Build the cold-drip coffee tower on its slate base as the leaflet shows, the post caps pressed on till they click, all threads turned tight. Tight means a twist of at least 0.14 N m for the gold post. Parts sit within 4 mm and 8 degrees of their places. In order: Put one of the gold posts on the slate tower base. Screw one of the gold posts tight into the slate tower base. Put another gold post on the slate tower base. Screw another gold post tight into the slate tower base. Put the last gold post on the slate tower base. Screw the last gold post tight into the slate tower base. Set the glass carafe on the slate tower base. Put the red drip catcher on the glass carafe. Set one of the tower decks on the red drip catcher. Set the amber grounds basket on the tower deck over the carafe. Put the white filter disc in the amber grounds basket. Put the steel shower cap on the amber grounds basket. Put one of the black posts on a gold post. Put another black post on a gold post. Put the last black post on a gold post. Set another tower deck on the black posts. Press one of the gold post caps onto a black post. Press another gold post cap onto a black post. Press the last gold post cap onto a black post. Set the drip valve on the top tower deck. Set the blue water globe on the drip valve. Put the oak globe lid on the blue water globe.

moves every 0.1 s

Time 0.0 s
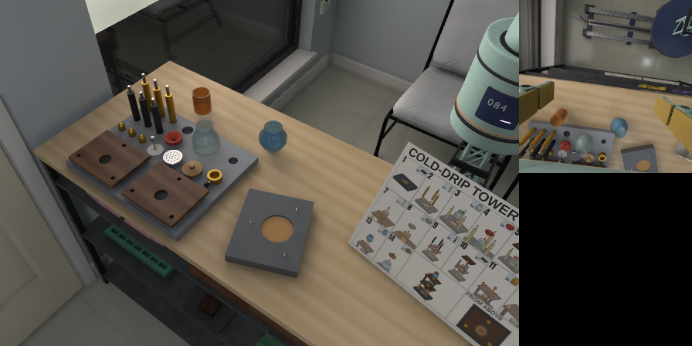C547 R528652548500600500581500442176e619493541

hold
B500498502
B500492506
B500483511
B500474517
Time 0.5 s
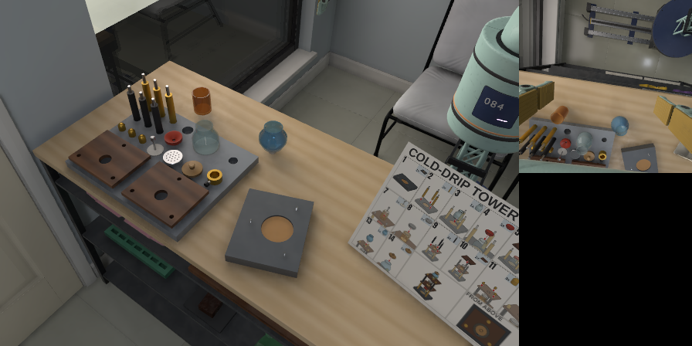C547 R524652546500600500583500444176e617493541

B499465523
B498458528
B498450533
B497444537
B494439541
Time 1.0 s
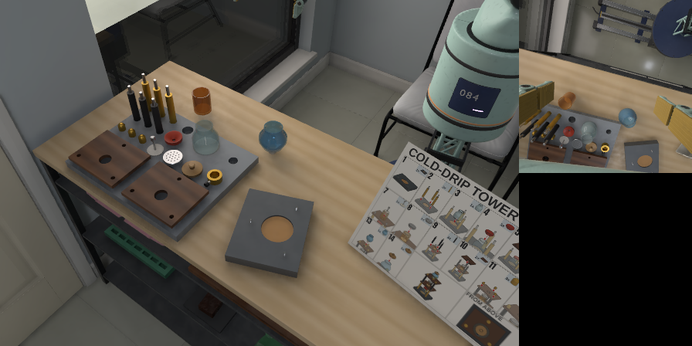C547 R505652540500600500589500453176e599493545

B491435543
B489432545
B487430547
B485430548
B482431548
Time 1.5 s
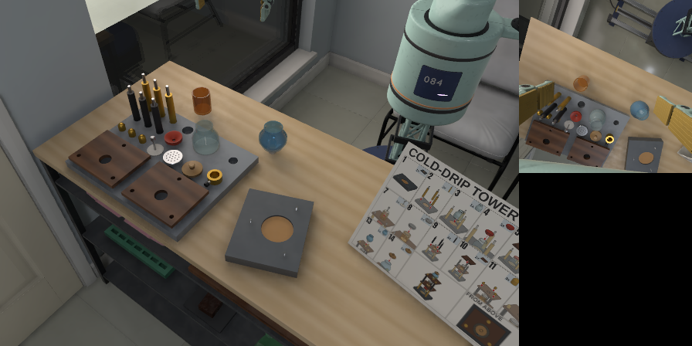C547 R481652531500600501595500469176e573493551

B480432547
B479435544
B478440542
B477446539
B478452536
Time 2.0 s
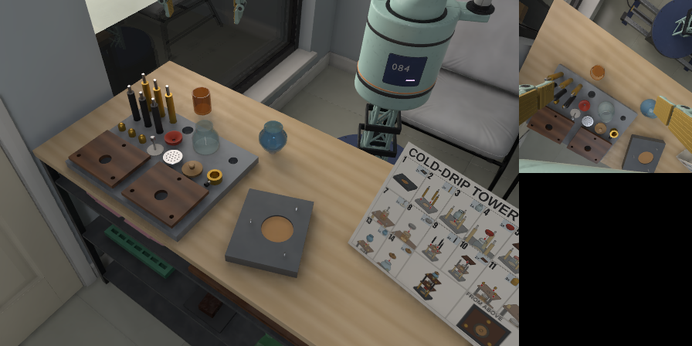C547 R463652525500600501599500484176e550493558

B481459531
B483466526
B485473521
B489480516
B493488509
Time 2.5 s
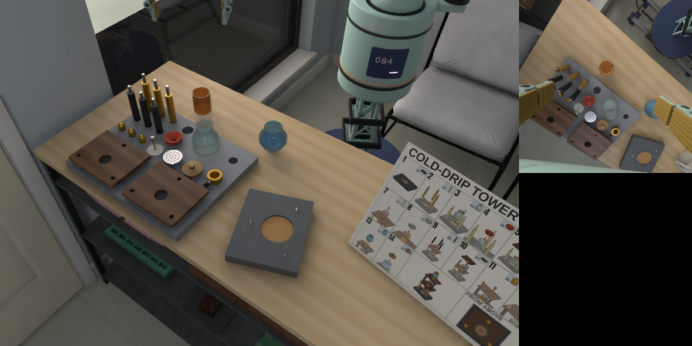C547 R455652521500600500600500492176e538493562

hold
hold
hold
hold
hold
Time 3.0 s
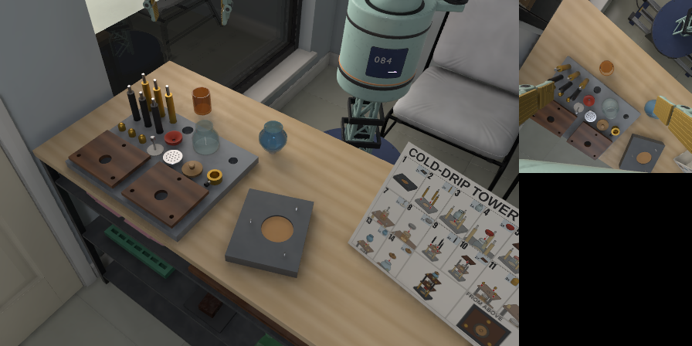C547 R455652521500600500600500492176e538493562

hold
R496504498500498500500
R490509494500495500500
R479518488500491500500
R470524484500487500460
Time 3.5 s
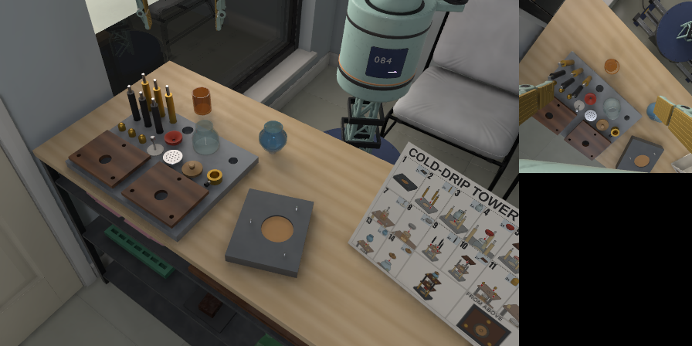C547 R450657518500600500600500501176e533497560

R464530481500483500460
R462533480500482501460
R467530482499485502500
R473525485499488502460
R482516491498492503460
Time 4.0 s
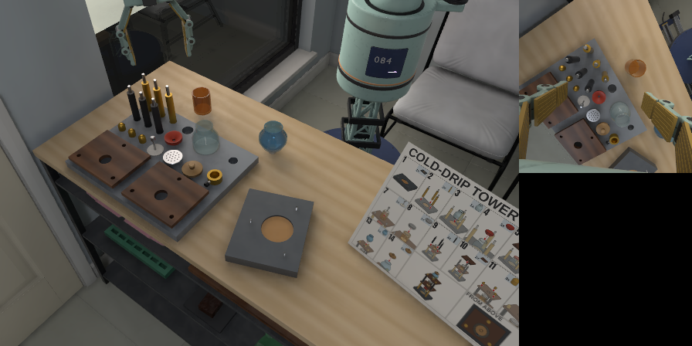C547 R433671509502600501596498528132e515513550

R488511494498495503460
R495505498499498502460
R499501499499500502460
R500500500500501501460
R501499501500500501460
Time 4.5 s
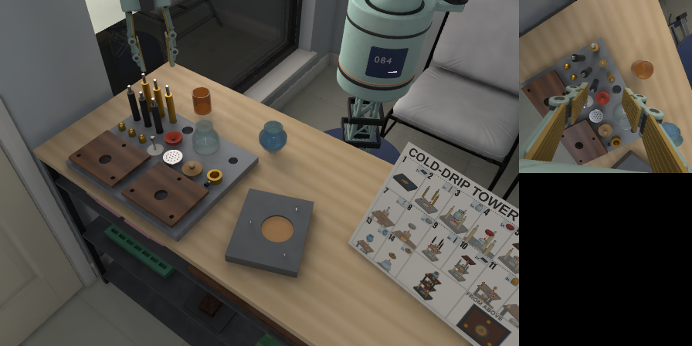C547 R431673508500600500595500530060e513515549

R500500500500500500469
hold
hold
R501507500
R502516501
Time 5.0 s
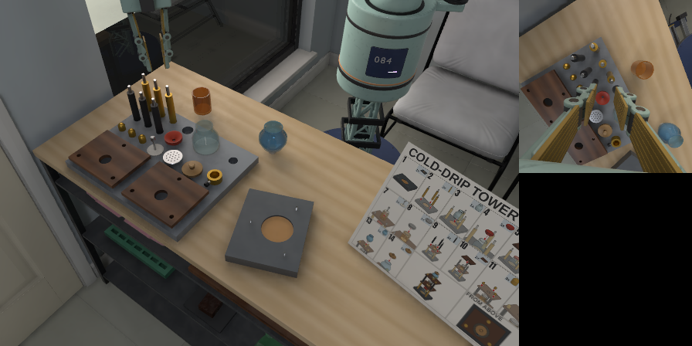C547 R432675508500600500595500530036e513515549

R502531503
R503544504
R505554505
R506557505499500501500
R505550505
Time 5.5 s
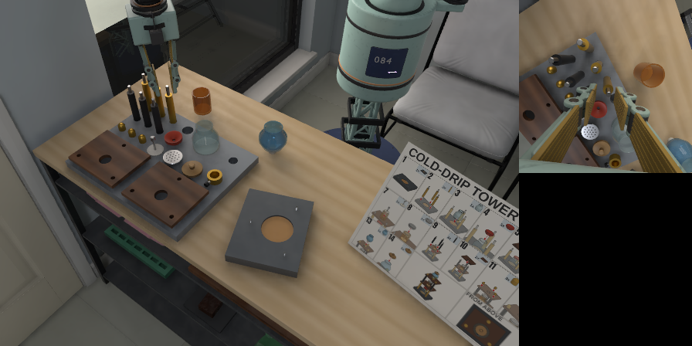C547 R434700510501600500595499531036e504525545

R504540504
R502527502
R501516501500500501464
R501507501
hold
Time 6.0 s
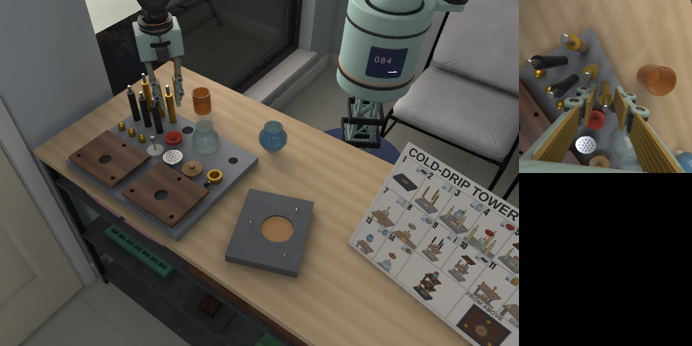C547 R435710511500600500595500531031e499532543

hold
R500500500
hold
hold
hold
R500492500
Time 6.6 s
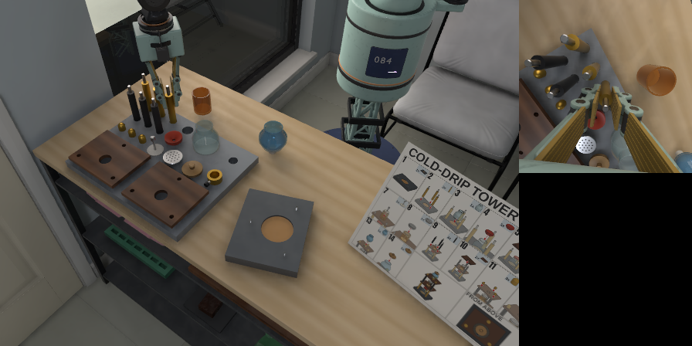C547 R435710511500600500595500531021e499532543

R500482499
R503464496500498500500
R507452491500495500500
R515448477501490499500
R523454464501485499500
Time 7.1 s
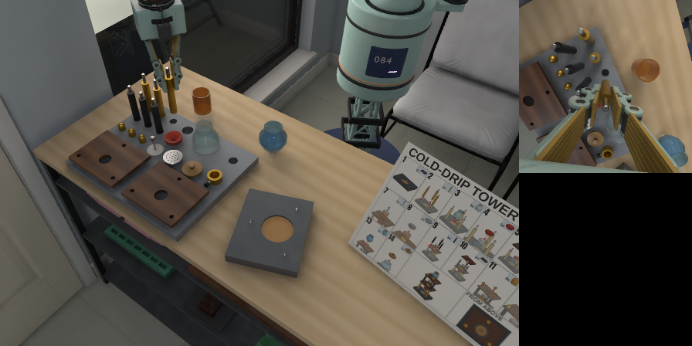C547 R439689505499600499592501540021e509520545

R530463453501481499500
R534468450500478499500
R535478447500477499500
R536490445500476499500
R538500443499475499500
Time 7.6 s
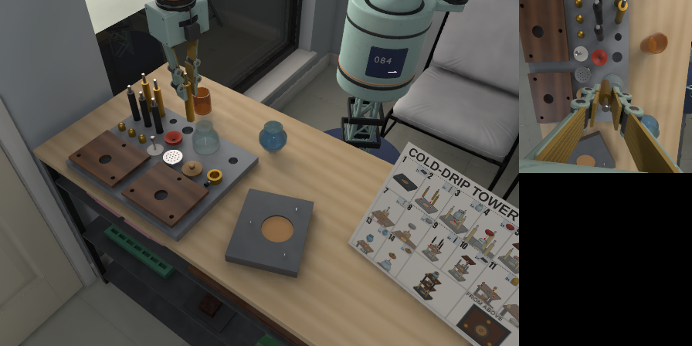C547 R457678479499600502569500573021e525513533

R538504443499475499500
R538508443498476499500
R537511442498476498500
R537512444498476499500
R537512444498476499500
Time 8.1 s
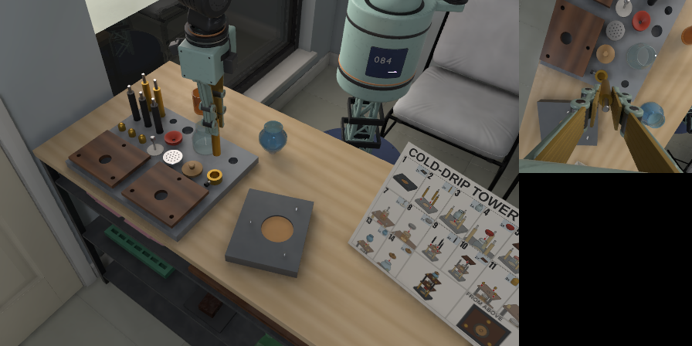C547 R477683450499600501531499595021e535518515

R538512444499476499500
R537513444499475499500
R537513443498475499500
R537512443498476500500
R537512444498476500500
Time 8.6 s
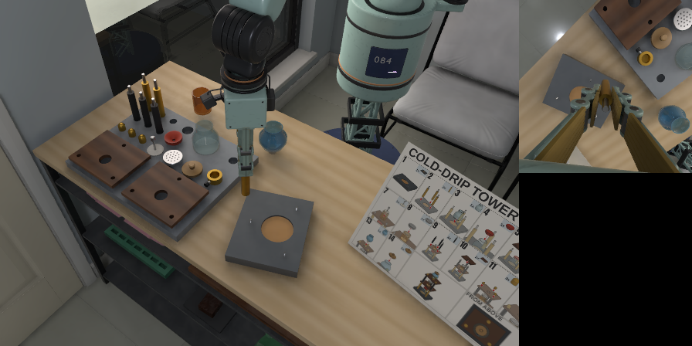C547 R496689421499600502487498599021e545527497

R537513444498476499500
R536513445498476499500
R536513446498477499500
R531514453498480500500
R525514462497484500500
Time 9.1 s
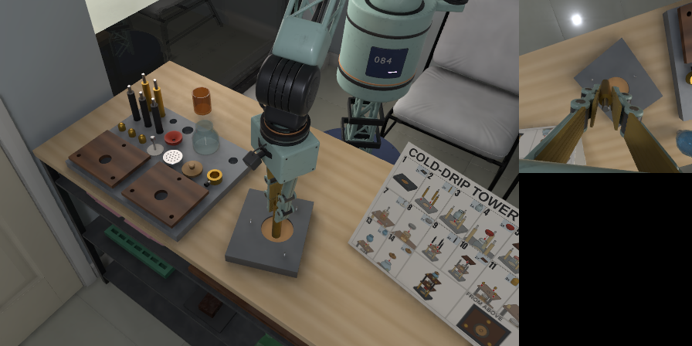C547 R515695394499600503449497586021e556540480

R517512474497489499500
R510507484497493499500
R503503493
R500501498
hold
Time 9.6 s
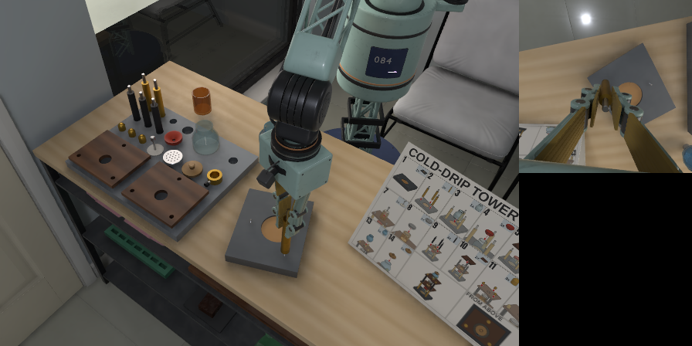C547 R518698388500600500442500581021e558544475

R500500501500500500500
hold
R500502500
R500505500
R500508500
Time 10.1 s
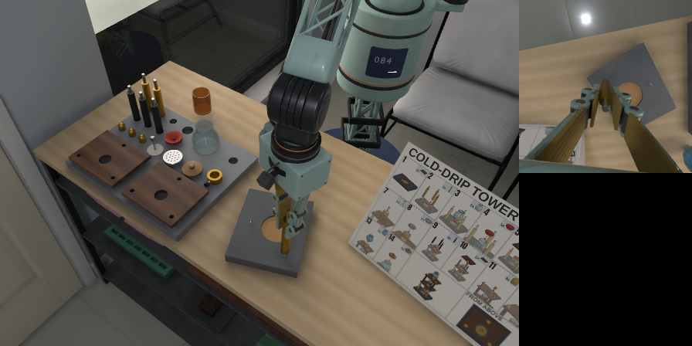C547 R518700389500600500442500581021e558544475

R500507500
R499506500
R500505500
hold
hold
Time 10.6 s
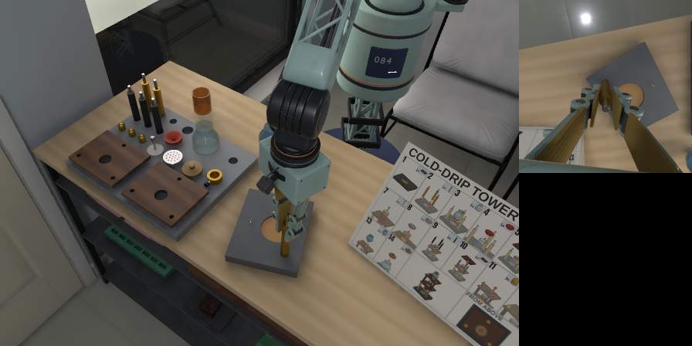C547 R518702389500600500442500581021e557546474

hold
hold
R500502500
R499503500
R499504500
R500503501500503500500
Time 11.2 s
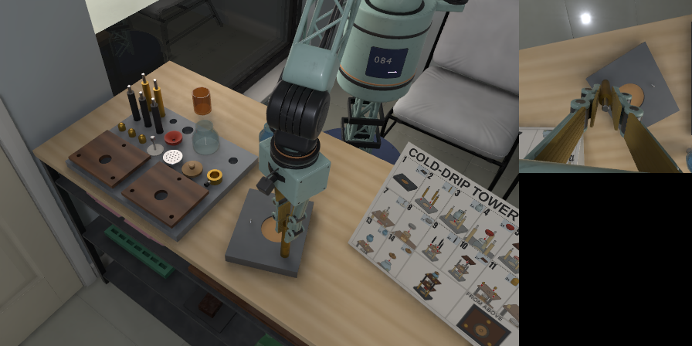C547 R518703389500600500442500581021e557547474

R500504500500517500500
R500504500500533500500
R500504500500541500500
R500504500500543500500
R500504500500543500500
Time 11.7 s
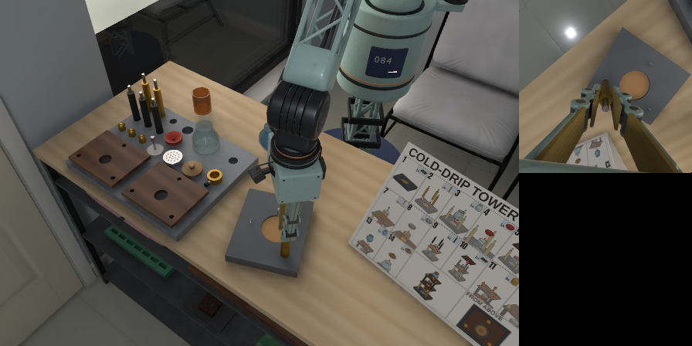C547 R518703389500600500492500600021e557547474

R500504500500543500500
R500504500500543500500
R500504500500543500500
R500504500500543500500
R500504500500543500500
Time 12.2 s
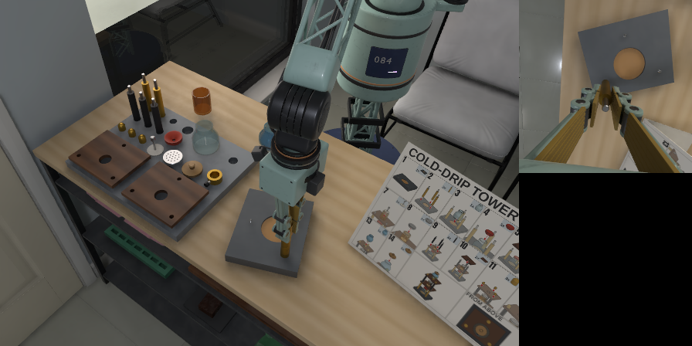C547 R518703389500600500564500577021e557547474

R500504500500543500500
R500504500500543500500
R500504500499543500500
R500504500499543500500
R500504500500543500500
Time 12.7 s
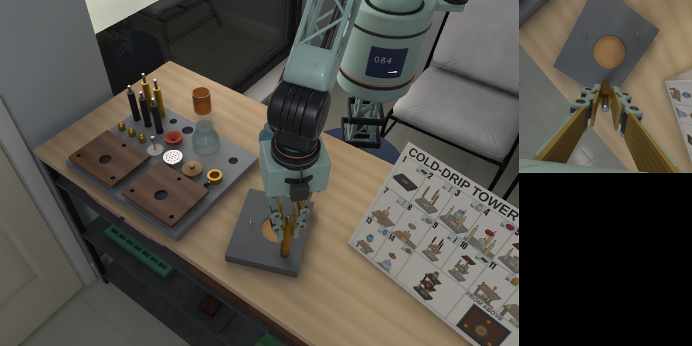C547 R518703389500600500599500510021e557547474

R500504500500543500500
R500504500500543500500
R500504500500543500500
R500504500500543500500
R500504500500543500500
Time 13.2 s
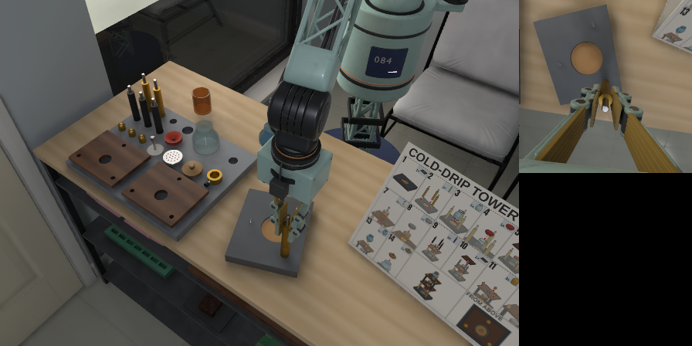C547 R518703389500600500578500437021e557547474

R500504500500543500500
R500504500500543500500
R500504500500543500500
R500504500499543500500
R500504500499543500500
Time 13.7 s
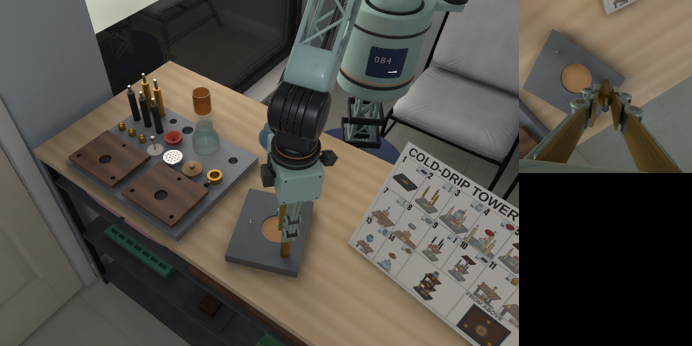C547 R518703389500600500512500401021e557547474

R500504500500543500500
R500504500500543500500
R500504500499543500500
R500504500499543500500
R500504500499543500500
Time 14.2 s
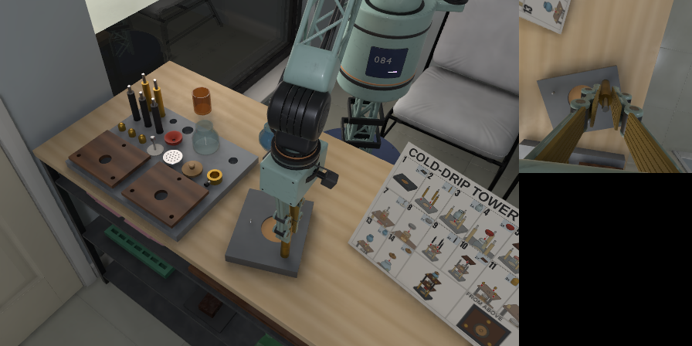C547 R518703389500600500439500421021e557547474

R500504500499543500500
R500504500500543500500
R500504500500543500500
R500504500500538500510
R500504500500522500508
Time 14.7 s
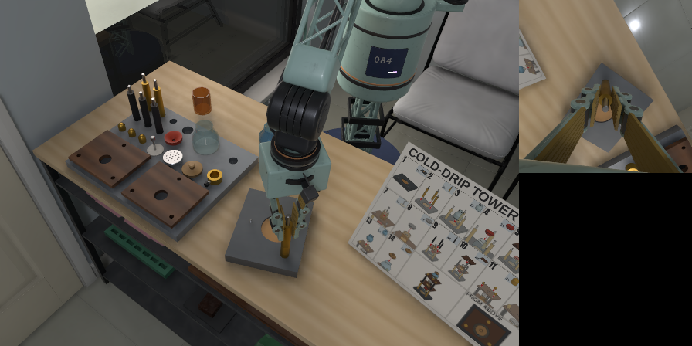C547 R518703389500600500401500484021e557547474

R500504500500508500500
hold
hold
hold
hold
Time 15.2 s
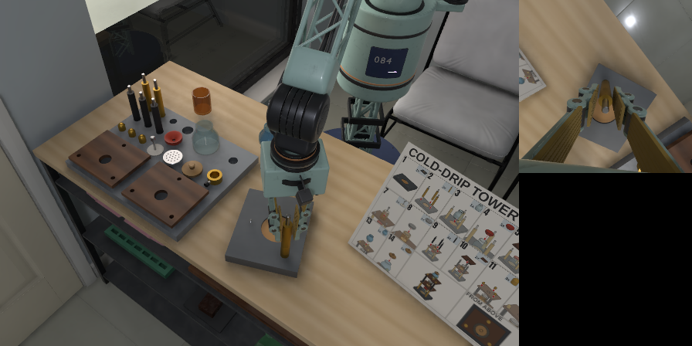C547 R518704389500600500400500491029e557547473

hold
R500500500500482500500
R500500500500465500500
R500500500500457500500
R500500500500458500500
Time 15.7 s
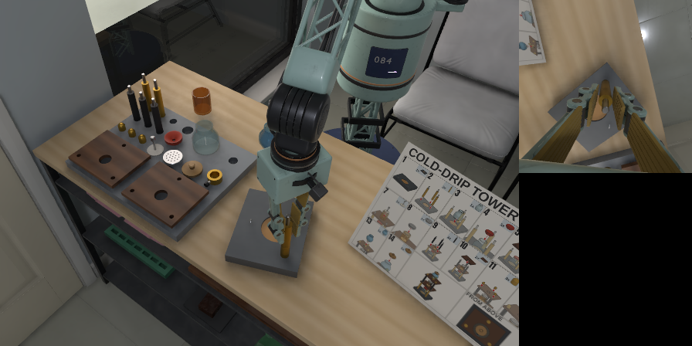C547 R518704389500600500416500446029e557547474

R500500500500458500500
R500500500500457500500
R500500500500457500500
R500500500500458500500
R500500500500458500500
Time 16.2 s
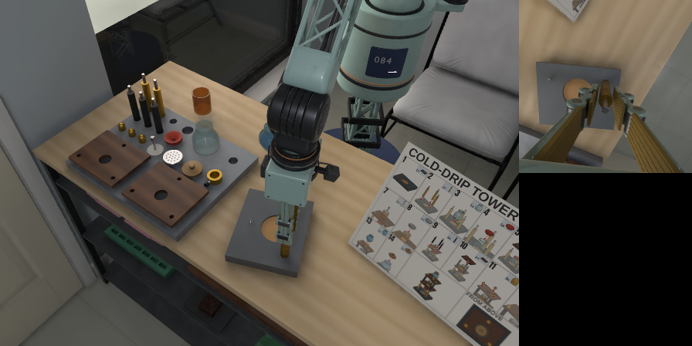C547 R518704389500600500477500403029e557547474

R500500500500458500500
R500500500500458500500
R500500500500457500500
R500500500500457500500
R500500500500458500500
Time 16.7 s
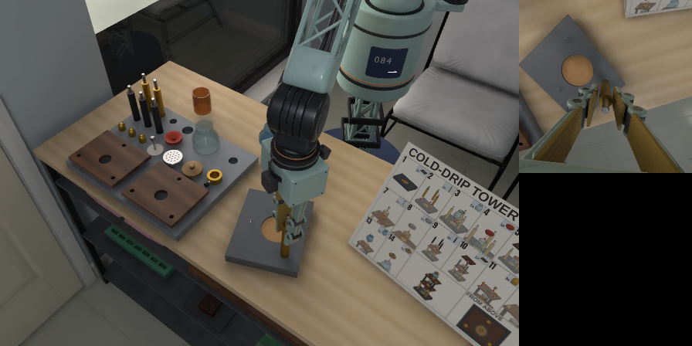C547 R518704389500600500552500415029e557547474

R500500500500458500500
R500500500500458500500
R500500500500458500500
R500500500500458500500
R500500500500458501500
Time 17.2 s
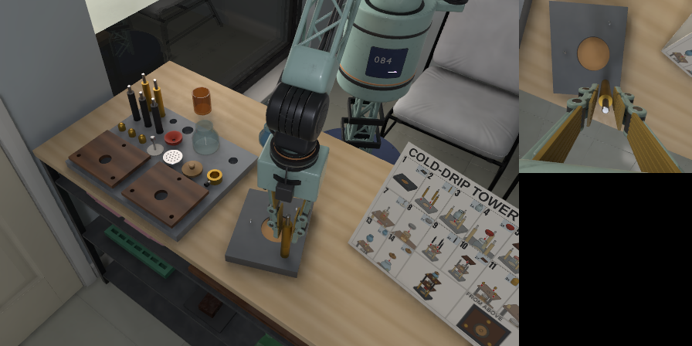C547 R518704389500600500597500475029e557547474

R500500500500458501500
R500500500501457500500
R500500500501457500500
R500501500500458500500
R500500500500458500500
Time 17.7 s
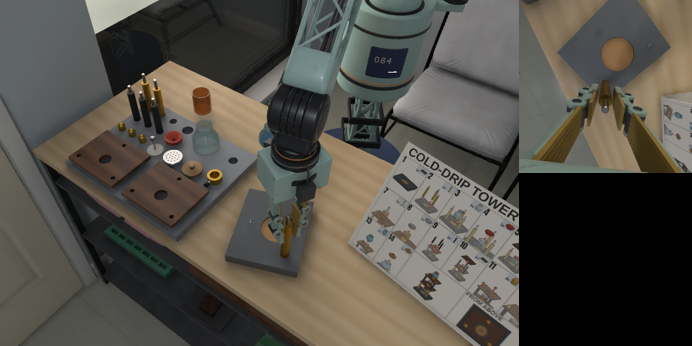C547 R519704389500600500586500550029e557547474

R500500500500458500500
R500500500500458500500
R500500500500457500500
R500500500500457500500
R500501500500458500500
